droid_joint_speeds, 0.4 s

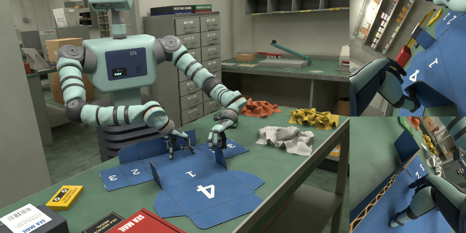R joints 58 19 -57 76 85 -65 -17, 483 64 12, 14 -2 -99, 3 100 -1, 55, tips 13 -5 105, 13 87 104, 5 37 62. L joints 48 29 -24 64 97 -59 -44, 630 129 67, 31 -25 -92, -40 84 -36, 25, tips 13 -13 90, 14 -66 91, 5 -37 63. Torso joints 299. Base. Camera 1414 -355 510, -87 37 -32, 42 91 -7

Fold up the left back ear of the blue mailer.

[0.00, 0.00, 0.00, 0.00, 0.00, 0.00, 0.00, 0.51, 0.002, -0.003, 0.000, 0.000, -0.003, 0.001, 0.000, 0.000, 0.000, 0.19, -0.13, -0.16, -0.21, -0.02, -0.21, -0.15, 0.69, 0.008, 0.001, 0.001, 0.000, 0.000, 0.000, 0.000, 0.000, 0.000, 0.000, 0.000, 0.000, 0.000]
